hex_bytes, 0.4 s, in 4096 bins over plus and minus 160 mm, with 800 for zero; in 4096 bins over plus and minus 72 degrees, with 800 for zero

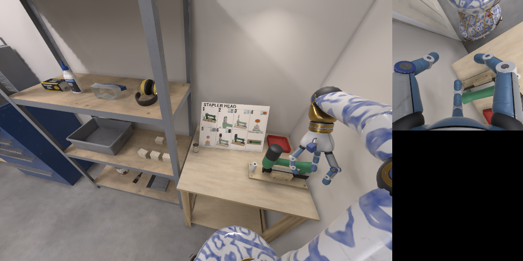R 401 437 267, 0 88 -47, -19 46 87, 75, tips 0 -48 147, 38 22 146, -38 22 146. Head 18 42. Camera 732, 0 67 74, 100 0 0

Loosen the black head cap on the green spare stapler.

816A17760797867BC07AD80080680D87B84181F78584181F800800
